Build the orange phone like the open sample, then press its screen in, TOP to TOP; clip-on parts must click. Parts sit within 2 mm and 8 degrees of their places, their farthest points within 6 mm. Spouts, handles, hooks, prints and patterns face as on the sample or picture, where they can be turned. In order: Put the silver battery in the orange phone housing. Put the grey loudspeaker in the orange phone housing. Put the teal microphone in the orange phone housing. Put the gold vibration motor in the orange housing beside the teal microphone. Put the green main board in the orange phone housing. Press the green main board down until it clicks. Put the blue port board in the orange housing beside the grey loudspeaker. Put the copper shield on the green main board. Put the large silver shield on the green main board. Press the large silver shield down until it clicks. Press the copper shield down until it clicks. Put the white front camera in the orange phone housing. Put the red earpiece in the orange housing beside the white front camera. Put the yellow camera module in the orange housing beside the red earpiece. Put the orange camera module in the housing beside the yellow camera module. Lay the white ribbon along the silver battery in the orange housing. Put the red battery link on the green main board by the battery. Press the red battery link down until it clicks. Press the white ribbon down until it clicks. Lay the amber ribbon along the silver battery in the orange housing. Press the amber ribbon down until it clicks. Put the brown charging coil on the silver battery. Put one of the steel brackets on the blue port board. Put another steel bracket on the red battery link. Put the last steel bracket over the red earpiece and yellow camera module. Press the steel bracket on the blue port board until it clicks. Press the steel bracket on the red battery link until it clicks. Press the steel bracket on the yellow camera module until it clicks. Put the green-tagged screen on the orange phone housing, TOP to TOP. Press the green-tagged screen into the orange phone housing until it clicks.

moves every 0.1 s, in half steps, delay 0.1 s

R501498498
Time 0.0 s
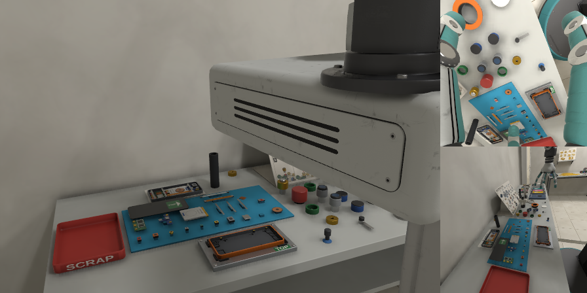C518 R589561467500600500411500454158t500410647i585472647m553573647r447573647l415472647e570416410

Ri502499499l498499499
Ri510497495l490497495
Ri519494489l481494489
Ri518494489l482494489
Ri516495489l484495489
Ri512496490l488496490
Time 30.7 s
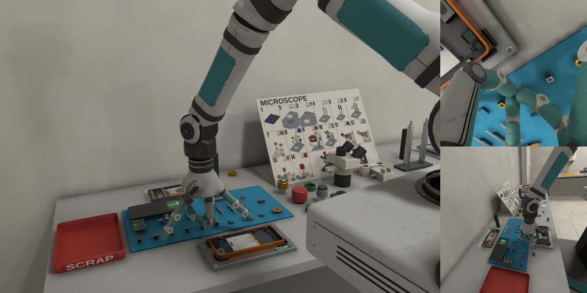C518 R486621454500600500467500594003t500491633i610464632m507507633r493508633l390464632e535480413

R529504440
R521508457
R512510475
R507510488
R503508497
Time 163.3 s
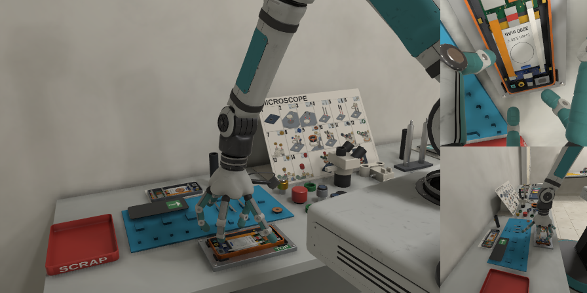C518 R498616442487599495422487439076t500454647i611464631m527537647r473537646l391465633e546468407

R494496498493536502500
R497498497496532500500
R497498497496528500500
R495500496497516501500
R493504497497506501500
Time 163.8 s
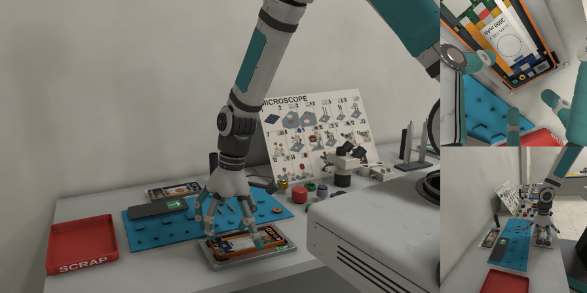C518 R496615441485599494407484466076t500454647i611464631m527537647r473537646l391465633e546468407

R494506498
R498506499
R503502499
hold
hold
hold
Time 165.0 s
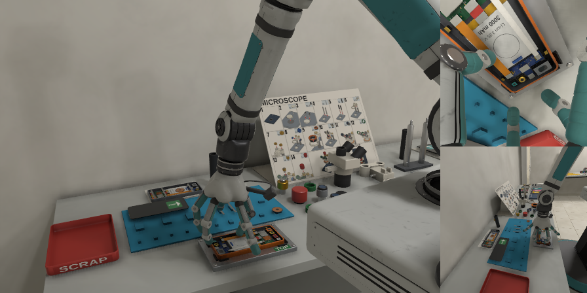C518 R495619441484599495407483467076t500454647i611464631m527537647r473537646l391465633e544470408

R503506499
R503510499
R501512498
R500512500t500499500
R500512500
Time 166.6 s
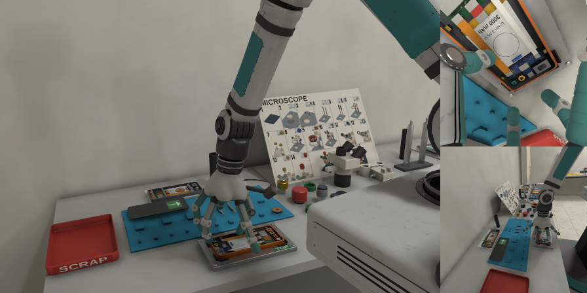C518 R495617441484599495407483467076t500454646i611464631m527537647r473537646l391465633e545469407

R523496519501500498500t500509493m495493493r505493493
R543496540501500496500t500511489m494491489r507492489
R560498557502500494500t500511489m494491489r507492489
R572498570503500493500t500510493m494491493r506492493
R579498575504500491500t500505499m499499500r501499500
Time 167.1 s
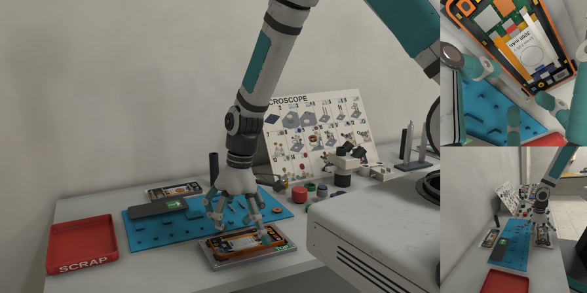C518 R504617449486599495407486467052t500466636i610464632m520528636r480528636l391465633e549469411

R580498577504500491500t500508497i500500499m495493497r505493497l499500499
R578500577504500491500t500494503i503499497m498498499r502497499l496499496
R579502575504500489500t500496499i503499497m499499498r501499498
R576508572504500489500t500496500m500500499r500500499
R561524560504500491500t500502498
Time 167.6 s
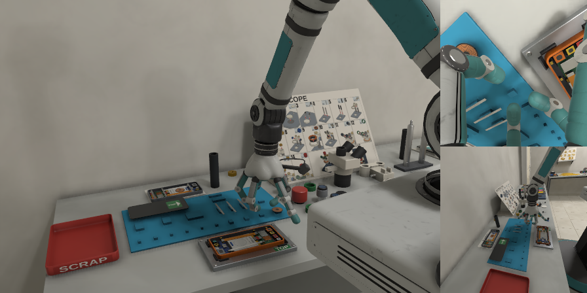C518 R525617470495600498406494467040t500469635i609464632m516522633r485522633l392465633e557472420

R543538540503500493500t500503499r500499500
R523536519t500503499
R507524505t500503499m499499500r501499500
R503514499t500511494i501500499m494492495r506492495l498499498
R501508498t500501500i503499497m500500501r500500501l496498496
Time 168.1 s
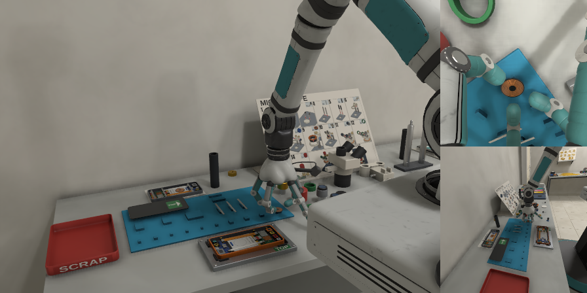C518 R535625480500600499406500467038t500472632i610464632m516522632r484521632l391465633e559478428

Ri504499496m501501501r499501501l496499496
Ri504499496
hold
Ri503499497
Ri502499498
R501500503
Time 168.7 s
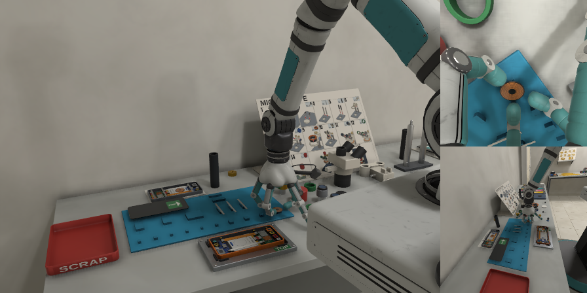C518 R534627480500600500406500467036t500473632i610465632m515521632r485521633l391465633e558479429

R501500503502498501500i504499496
hold
R500498500500500500500
hold
hold
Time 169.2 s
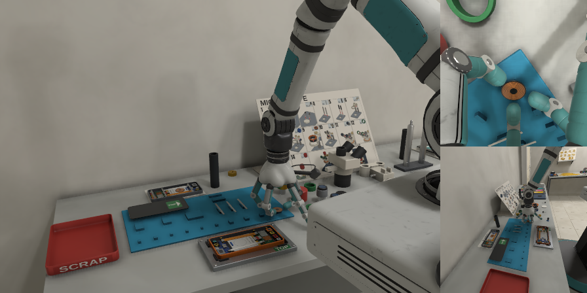C518 R534627480500600500406500466036t500473632i611464631m515521632r485521633l391465633e558479429

Rt500502500i502499498m499499500r501499500l496498496
Rt500505500m497496500r503496500
hold
Rt500504500m497496500r503496500
Rt500504500m497496500r503496500
Rt500504500m497496500r503496500
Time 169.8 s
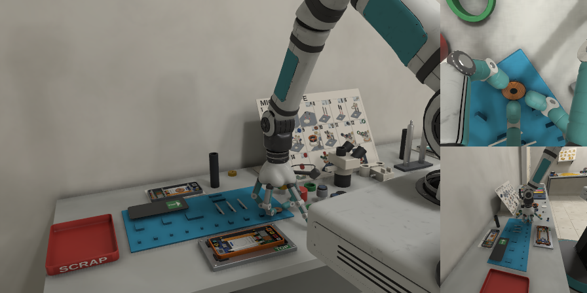C518 R534627480500600500406500466027t500478632i611464631m513517632r487517633l390464632e558479429

Rt500504500m497496500r503496500
R503498499t500500499m499499499r501499499
Rt500501498i499500501l500501500
Ri498500502l501501501
Rt500501499l501501501
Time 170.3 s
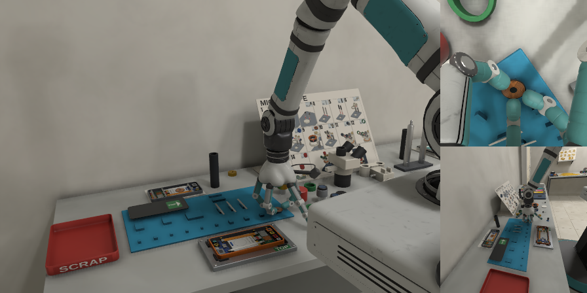C518 R534627480500600500406500466022t500480632i611464631m511515633r489515633l390464632e558479429

Ri498501502
Rm500499499l500500499
hold
R501488498
R498476493
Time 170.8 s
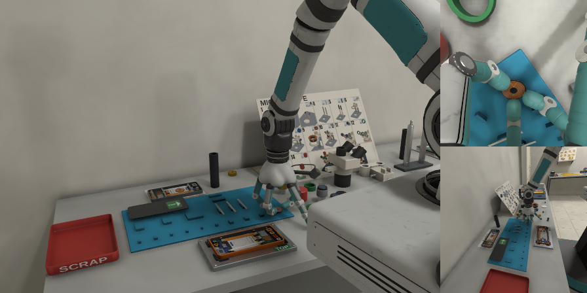C518 R534627480500600500406500466022t500480632i609465633m511516632r489515632l396466637e558479429

R482470469
R464470443
R451480426
R446492417
R443498414
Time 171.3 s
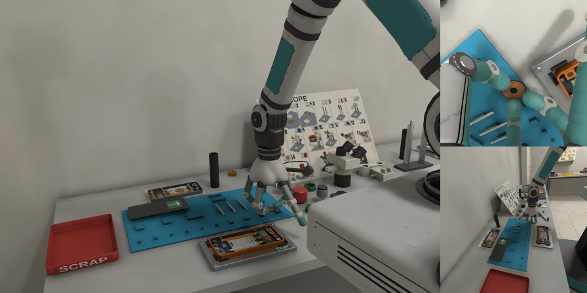C518 R526620468500600500406500466022t500480632i608465633m511515632r489515632l397467637e555473421

R443498414
R445498415
R448502418
R455506432
R466510449
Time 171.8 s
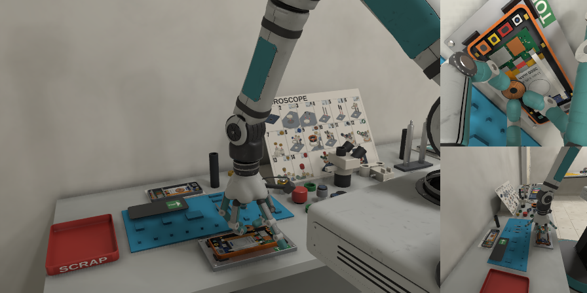C518 R510621445501600500406501466022t500480632i608465633m511515632r489515632l397467637e546470410

R482514469
R494514487
R500510496
R501506498i499500501r499499500
hold
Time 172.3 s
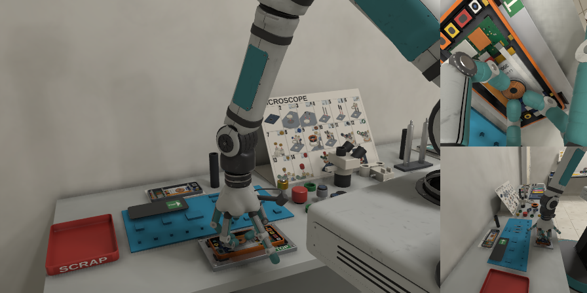C518 R506625439500600500406500466022t500480632i608465633m511515632r489515632l397467637e541472408

hold
R502498501
hold
Rm501499500l497499497
Rm500499500l499499499
Rt500499500m500501500r500501500l499500500
Rm500501500
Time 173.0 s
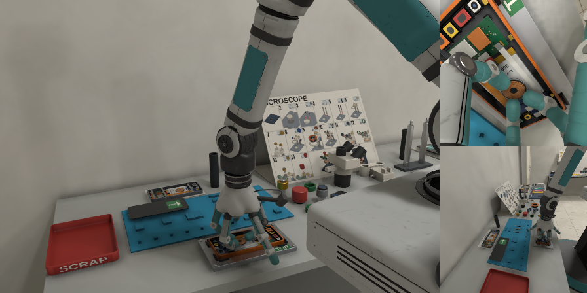C518 R506625439500600500406500466022t500480632i608465634m511515632r489515632l398467638e541472408

Rt500498500m501501500r499501500
Rt500498500m501502500r499502500
Rt500497500i502499498m502503500r497504500l496498497
Rt500498500i503499497m502503500l494497495
Ri504499496l493497494
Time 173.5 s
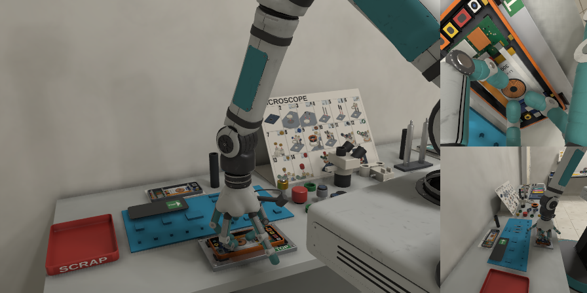C518 R506625439500600500406500466028t500477632i608465634m513518632r487517632l395466636e541472408

Rl494498495
hold
R503496499i506498494
R503494499l498499498
R503492499i506498494
R503490499i504499496
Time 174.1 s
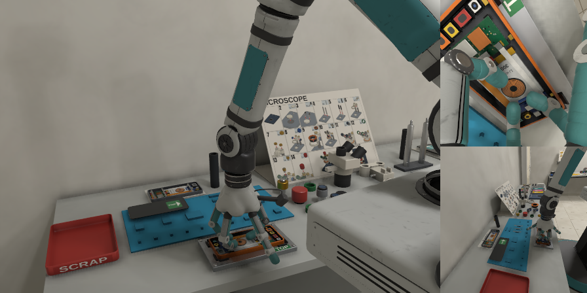C518 R506624439500600500406500466032t500476632i609465633m514519632r486519632l389464631e542471408

Ri504499496
Rl499500499
hold
hold
R500490506t500503500i503499497m498497500r502497500
R497482518t500505500m497496500r503496500
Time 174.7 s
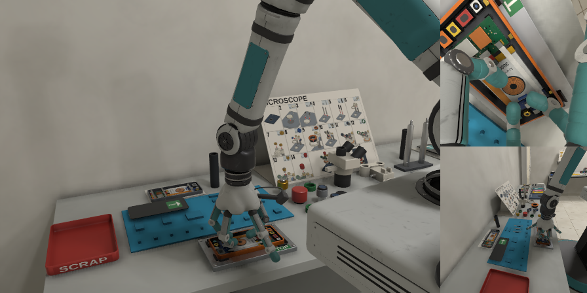C518 R506623439500600500406500466032t500476632i610465632m514519632r486519632l389464631e542471407

R489484547
R482490575t500504501m497496500r503496500
R478494592t500504501m497496500r503496500
R475496600t500504500
R474498601t500505497i502499498m497496497r503496497l499500499
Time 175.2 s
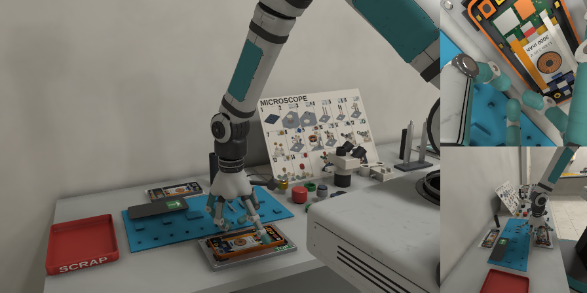C518 R502620454500600500406500466019t500482633i610465632m510514633r489514633l389464631e543474413

R472498601t500501500i503499497m499499500r501499500l498499498
R475500600
R476504596502502501500t500499501
R480510580l499500499
R486518559
